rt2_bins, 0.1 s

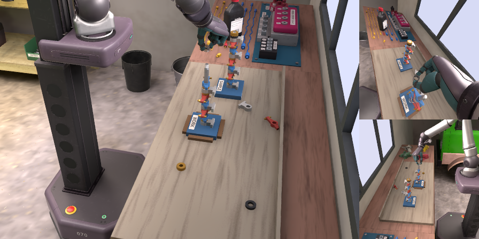R 471 -67 306, -20 21 -96, 71 70 1, 7, tips 16 31 124, 15 61 125, 6 45 63, -10 43 56, -22 42 51. Base. Camera 663 -1207 864, -19 78 -59, 97 24 0

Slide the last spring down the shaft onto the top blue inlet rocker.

0 131 117 127 127 128 134 255 128 128 128 128 128 128 128 128 128 128 128 128 128 128 128 128 128 128
